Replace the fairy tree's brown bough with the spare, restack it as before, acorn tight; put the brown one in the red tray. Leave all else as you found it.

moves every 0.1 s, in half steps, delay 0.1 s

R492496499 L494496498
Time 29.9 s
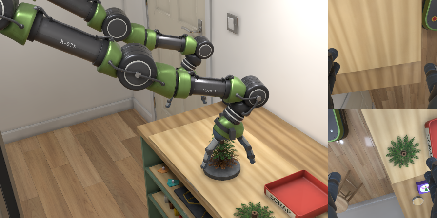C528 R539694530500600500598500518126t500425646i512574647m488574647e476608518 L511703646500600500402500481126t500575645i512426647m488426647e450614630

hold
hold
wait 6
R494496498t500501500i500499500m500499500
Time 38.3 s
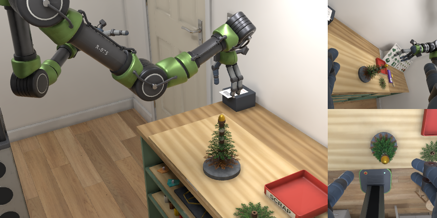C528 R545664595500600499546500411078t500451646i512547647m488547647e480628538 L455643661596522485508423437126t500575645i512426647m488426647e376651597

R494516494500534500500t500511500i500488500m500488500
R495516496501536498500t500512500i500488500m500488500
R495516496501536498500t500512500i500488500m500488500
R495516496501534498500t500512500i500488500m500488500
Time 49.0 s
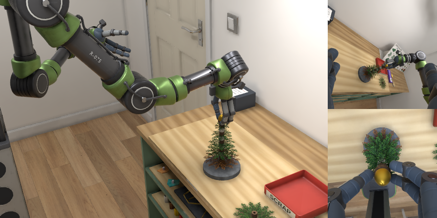C528 R541693591500600499522499402023t500478645i512519647m488519647e469637532 L455643661596522485508423437126t500575645i512426647m488426647e376651597

R498498499501630498500t500499500m500502500
R498498499501630498500
R500498500503624499500t500504500i500495500m500496500
R499498502503586499500t500501500m500495500
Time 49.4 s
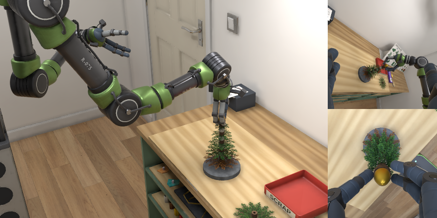C528 R541693591500600499445499416025t500478645i512520647m488520647e459642529 L455643661596522485508423437126t500575645i512426647m488426647e376651597

Rt500499500i500495500m500495500
Rt500498500i500495500m500500499
Rt500503499i500498499m500498499
Rt500507498i500496498m500496498
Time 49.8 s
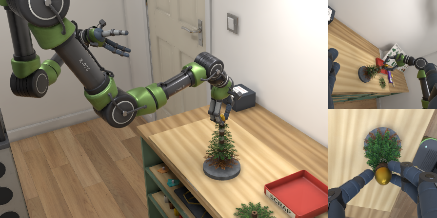C528 R541693591500600500431500428021t500478645i512516647m488518646e458643530 L455643661596522485508423437126t500575645i512426647m488426647e376651598

Rt500510497i500494497m500493498
Rm500493498
R498498499500492500500i500494498
R497498497500456500500
R497498497500414500500
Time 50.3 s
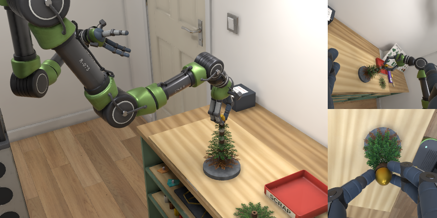C528 R541693591500600499433499426017t500482644i512516646m488517646e459643530 L455643661596522485508423437126t500575645i512426647m488426647e376651597

R497498497500382500500
R498498499500372500500
R498498499502368501500
R499498497502368501500
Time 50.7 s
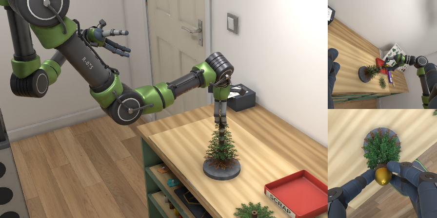C528 R541693591501600498496498400017t500482644i512515646m488516646e467639531 L455643661596522485508423437126t500575645i512426647m488426647e376651597

R499498497501368503500
R499498497501368503500
R499498497499368502500
R497498497499376502500
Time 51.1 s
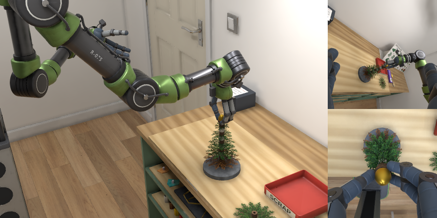C528 R541693591501600500577499436017t500482645i512515646m488516646e479629537 L455643661596522486508423437126t500575645i512426647m488426647e376651597

R497498497499414502500
Rt500506499i500497499m500496499
R499498497499486502500t500502500i500499500m500499500
R499498497500504500500t500499500i500501500m500501500
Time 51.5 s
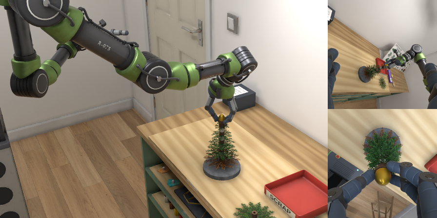C528 R541693591500600501595500468017t500481645i512515646m488516646e484623542 L455643661596522485508423437126t500575645i512426647m488426647e376651597

R499498497498544499500t500498500i500502500m500502500
R499500497498588499500t500498500i500503500m500503500
R499498497500618500500i500502500m500502500
R499498497502628501500
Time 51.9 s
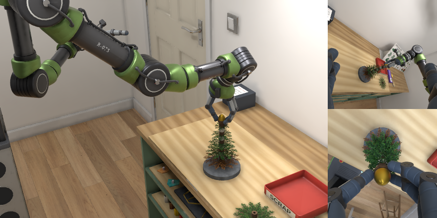C528 R541693591501600499580499440022t500478645i512518646m488518646e479629537 L455643661596522485508423437126t500575645i512426647m488426647e376651597

R496498499503630499500t500500499
R496498499500632500500
R496498499500632500500i500502500m500501500
R498498499501632498500t500501500
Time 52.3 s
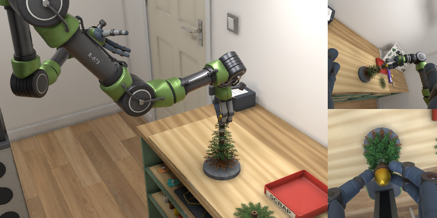C528 R541693591500600499512499401023t500478645i512518646m488519646e467639531 L455643661596522485508423437126t500575645i512426647m488426647e376651597

R498500499501630498500i500502500
R498498499503622499500t500502501i500496500m500496500
R499498502503584497500t500503501
R500498500501542498500t500498500m500496500
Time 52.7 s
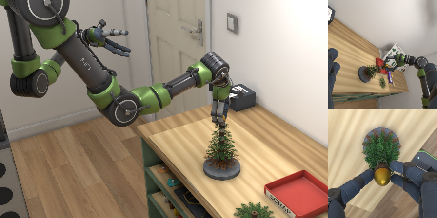C528 R541693591499600499439499421022t500479645i512518646m488518646e458643530 L455643661596522485508423437126t500575645i512426647m488426647e376651597

Rt500501500i500499500m500499500
R498498499500496500500t500503499i500498499m500497499
R498500499500456500500t500508498i500495498m500495498
R496500499500412500500t500508498i500494498m500493498
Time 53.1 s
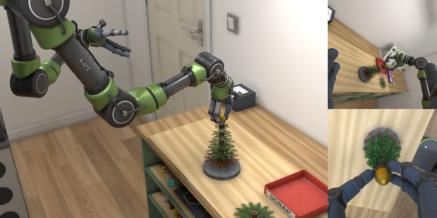C528 R541693591500600499433499426020t500480645i512517647m488517647e459643530 L455643661596522485508423437126t500575645i512426647m488426647e376651598

R499498497500382500500t500508497m500494498
R498498499502372501500i500493498
R498498499502368501500
R499498497502368501500
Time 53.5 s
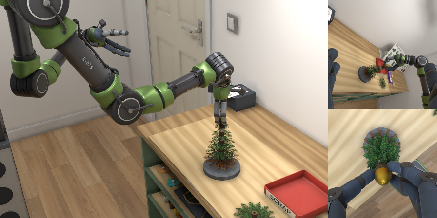C528 R541693591500600499496499400018t500481645i512516646m488516646e467639531 L455643661596522485508423437126t500575645i512426647m488426647e376651597

R499498497502368501500
R499498497501370503500
R499498497499370502500
R499496497499376502500
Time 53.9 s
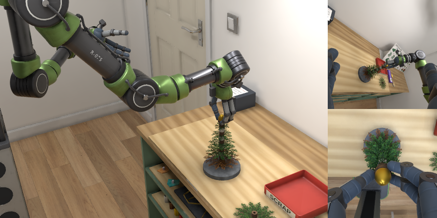C528 R541693591501600500576499436018t500480645i512516646m488516646e479629537 L455643661596522486508423437126t500575645i512426647m488426647e376651597

R497496497499414502500
R496496499499456502500
hold
hold
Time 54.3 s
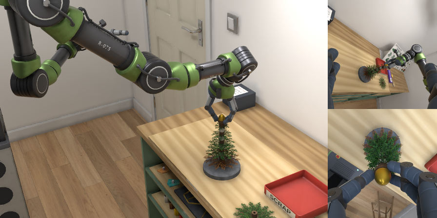C528 R541693591500600500595500469018t500481645i512516646m488516646e484623542 L455643661596522485508423437126t500575645i512426647m488426647e376651597

hold
R499498497t500506499i500496499m500496499
R499498497500506500500t500502500i500498500m500499500
R499498497500544500500t500499500i500501500m500501500
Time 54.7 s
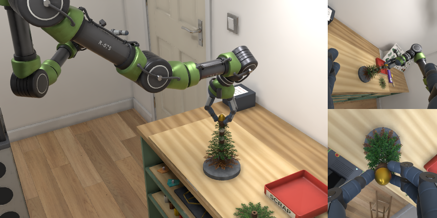C528 R541693591500600500595500469019t500480645i512516646m488516646e484623542 L455643661596522485508423437126t500575645i512426647m488426647e376651597

R499498497500588500500t500498500i500502500m500502500
R499500497500618500500
R498498499500628500500i500502500
R496498499502630501500
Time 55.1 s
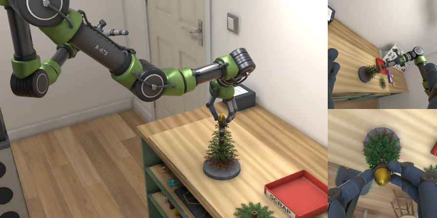C528 R541693591500600499559499419023t500478645i512518647m488518646e476632535 L455643661596522485508423437126t500575645i512426647m488426647e376651597

R496498499503632499500i500503500m500502500
R496500499501632498500
R498498499501630498500t500501500m500502500
R498498499501630498500t500500499
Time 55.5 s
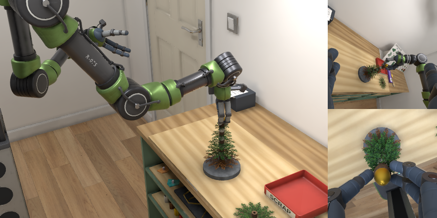C528 R541693591500600499482499402025t500478645i512521647m488520646e464640530 L455643661596522485508423437126t500575645i512426647m488426647e376651597

R498498499503624499500t500504500i500496500m500496500
R499498502503586499500t500499500i500495500
R500498500i500495500m500495500
Ri500495500m500501500
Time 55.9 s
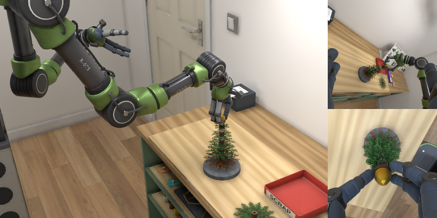C528 R541693591500600500432500426021t500479645i512518647m488518647e458643530 L455643661596522485508423437126t500575645i512426647m488426647e376651597

R499500497500494500500t500502499i500499499m500499499
R498500499500456500500t500506499i500497499m500496499
R498498499500412500500t500509498i500495498m500493498
R498498499500382500500t500508498i500494498
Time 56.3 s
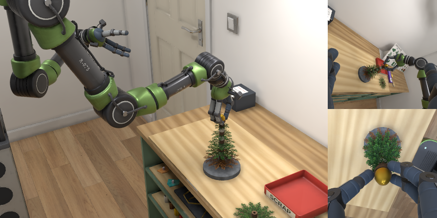C528 R541693591500600499442499418019t500480645i512516646m488517646e460642529 L455643661596522485508423437126t500575645i512426647m488426647e376651598

R498498499500372500500i500494498m500494498
R498498499502370501500t500507498i500494498
R499498497502368501500
R499498497502368501500
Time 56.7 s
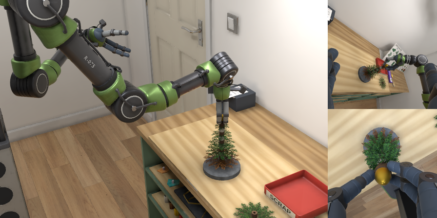C528 R541693591501600499516499401017t500481645i512515646m488516646e470637532 L455643661596522485508423437126t500575645i512426647m488426647e376651597

R499498497502368501500
R499498497501368503500
R498496499499376502500
R498496499499414502500
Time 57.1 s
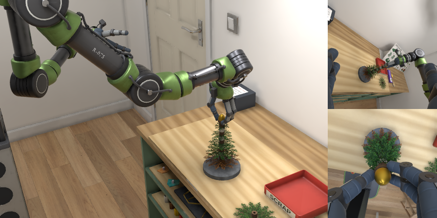C528 R541693591501600500583499444017t500481645i512515646m488516646e481626539 L455643661596522486508423437126t500575645i512426647m488426647e376651597

R496496499499456502500t500506498i500496499m500496499
Rt500502500i500499500m500499500
R499498497498504499500t500499500i500501500m500501500
R499498497498544499500t500498500i500502500m500502500
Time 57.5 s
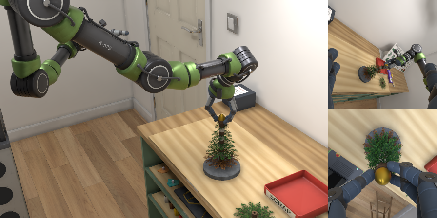C528 R541693591500600501595500469018t500481645i512516647m488516646e484623542 L455643661596522485508423437126t500575645i512426647m488426647e376651597

R500498500498588499500t500497500i500502500m500502500
R498498499500618500500
R499498497500630500500
R497500497503632499500
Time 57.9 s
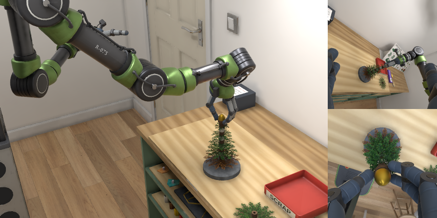C528 R541693592500600499567499426023t500478645i512518647m488518646e476632535 L455643661596522485508423437126t500575645i512426647m488426647e376651597

R497500497503632499500t500502500
R496498499503630499500
R498498499500630500500t500501500i500503500m500502500
R498498499500630500500
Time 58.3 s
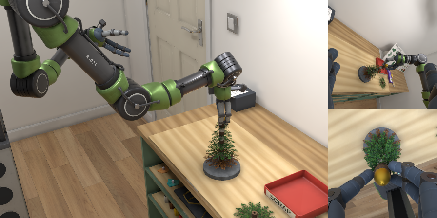C528 R541693591500600499492499400023t500478645i512518647m488519646e464640530 L455643661596522485508423437126t500575645i512426647m488426647e376651597

R498498499501624498500t500499500i500495500m500496500
R497498501501586496500i500495500
Ri500495500
Ri500499500m500499500
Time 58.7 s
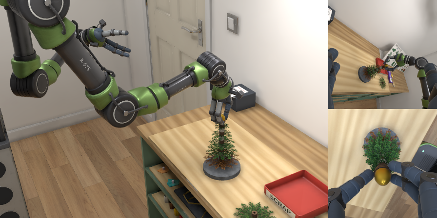C528 R541693591500600499432499426022t500478645i512517647m488517647e458643530 L455643661596522485508423437126t500575645i512426647m488426647e376651597

Rt500503499i500497499m500498499
Rt500507498i500494498m500495498
Rt500509497i500493497m500494497
Rt500507498i500493497m500494498
R498498499502492501500t500507498i500492497m500494498
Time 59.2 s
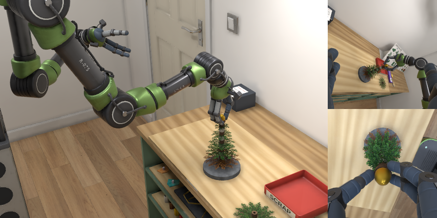C528 R541693591500600499431500428018t500480644i512516647m488516646e458643530 L455643661596522485508423437126t500575645i512426647m488426647e376651597

R498498499502456501500
R498498499500414500500
R498498499500382500500
R498498499500372500500
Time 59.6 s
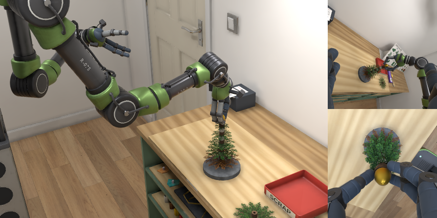C528 R541693591500600499467499406018t500480645i512516646m488516646e461642530 L455643661596522485508423437126t500575645i512426647m488426647e376651597

R498498499502368501500
R498498499502368501500
R498498499502368501500
R498498499502370501500
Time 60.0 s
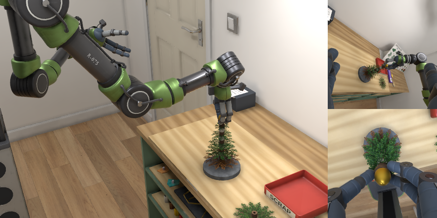C528 R541693591501600500554499416018t500480645i512516646m488516646e473634534 L455643661596522485508423437126t500575645i512426647m488426647e376651597

R498498499499370502500
R498496499499378502500
R496496499499414502500
Rt500505499i500495499m500496499
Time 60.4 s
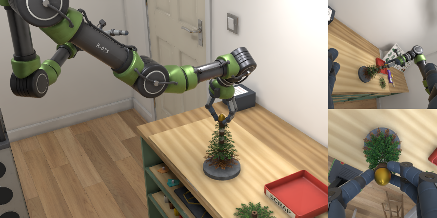C528 R541693591500600500593500464018t500480645i512516646m488516646e483623541 L455643661596522485508423437126t500575645i512426647m488426647e376651597

R497498497500486500500t500502500i500498500m500498500
R497498497500504500500t500499500i500501500m500501500
R499498497501544498500t500498500i500502500m500502500
R499500497498588499500
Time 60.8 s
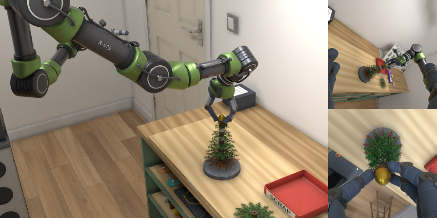C528 R541692591501600500590500456022t500478645i512517647m488518647e483624541 L455643661596522485508423437126t500575645i512426647m488426647e376651597

R499500497500618500500
R498498499500628500500t500499500
R498498499503632499500t500501500
R498498499501632498500i500503500m500503500
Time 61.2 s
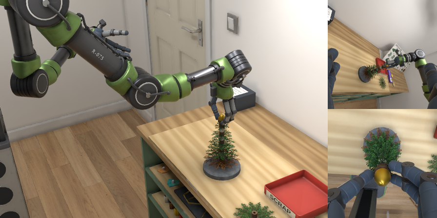C528 R541693591500600499541499409023t500478645i512518647m488518646e473635533 L455643661596522485508423437126t500575645i512426647m488426647e376651597

R496498499502632501500t500501500
R498498499502630501500
R498498499501630498500
R498498499501624498500t500503501i500495500m500496500
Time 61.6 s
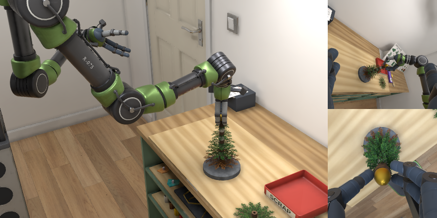C528 R541693591499600499462499407025t500478645i512521647m488521647e462642530 L455643661596522485508423437126t500575645i512426647m488426647e376651597

R497498501501586496500t500499500m500495500
Rt500499500i500494500
Ri500494500m500498500
R499498497500494500500t500504499i500498499m500499499
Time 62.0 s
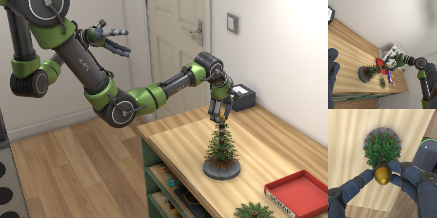C528 R541692591500600499431500428021t500478645i512516647m488517647e458643530 L455643661596522485508423437126t500575645i512426647m488426647e376651597

R499498497499456502500t500507499i500496498m500496499
R498500499499412502500t500510497i500494497m500494498
R498500499500382500500t500506499i500496498m500497499
R498498499502372501500t500506498i500495498m500496498
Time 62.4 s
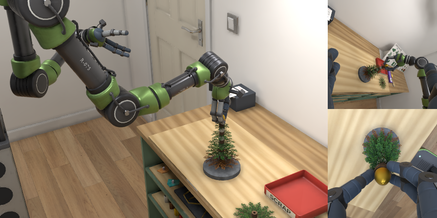C528 R541693591500600498467498406017t500481645i512515646m488516646e462641530 L455643661596522485508423437126t500575645i512426647m488426647e376651598

R499498497502370501500t500506498
R499498497502368501500t500507498i500494498m500495498
R498498499502368501500t500508498
R498498499502368501500
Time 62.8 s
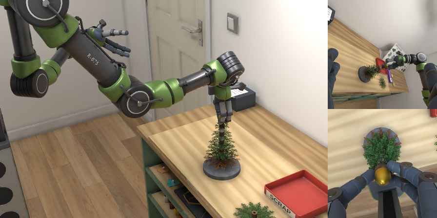C528 R541693591501600499545499411017t500481645i512515646m488516646e473634534 L455643661596522485508423437126t500575645i512426647m488426647e376651597

R499498497501370503500
R499498497499378502500
R499496497499414502500
hold
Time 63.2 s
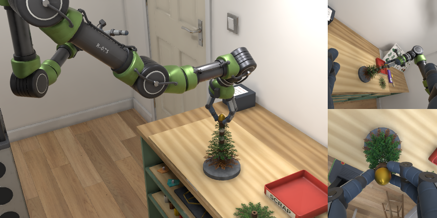C528 R541692591500600500593500463017t500482645i512515646m488516646e483624541 L455643661596522485508423437126t500575645i512426647m488426647e376651597

Rt500506498i500495499
Rt500505498i500496499m500496499
hold
R498498499t500504499i500497499m500497500
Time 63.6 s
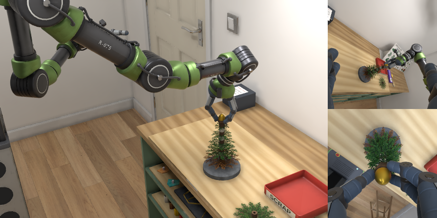C528 R541692591500600500595500469017t500481645i512515647m488516646e484622542 L455643661596522485508423437126t500575645i512426647m488426647e376651597

Rt500501500i500499500m500499500
R499498497500506500500t500499500i500501500m500501500
R499500497501542498500t500498500i500502500m500502499
R499500497501586498500t500497500i500503500m500503500
R498500499500618500500m500503500
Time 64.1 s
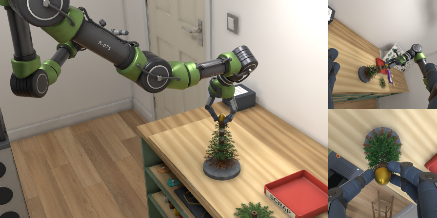C528 R541692591501600500590499456021t500479645i512517647m488518646e481626539 L455643661596522485508423437126t500575645i512426647m488426647e376651597

R498498499500630500500m500502500
R496498499502632501500
R497498497503632499500i500503500
R496498499503630499500m500501500
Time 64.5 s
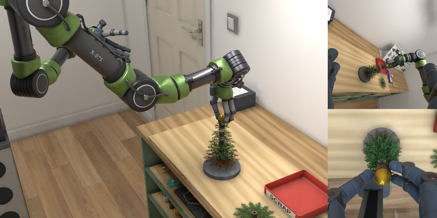C528 R541693591500600499531499405025t500478645i512519647m488520646e469637532 L455643661596522485508423437126t500575645i512426647m488426647e376651597

R498498499501630498500
R498498499500630500500
R498498499501624498500t500504500i500495500m500497501
R499498502503586499500t500505500
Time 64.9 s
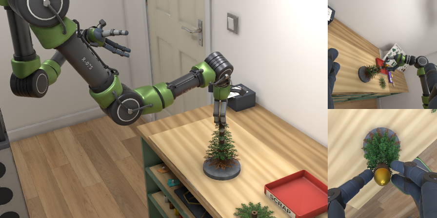C528 R541692591499600499453498412026t500478645i512521647m488521646e460642530 L455643661596522485508423437126t500575645i512426647m488426647e376651597

Ri500494500m500496500
Rt500499500i500494500m500495500
R497500497500494500500t500501499i500498499m500498499
R497500497500456500500t500505498i500496498m500496499
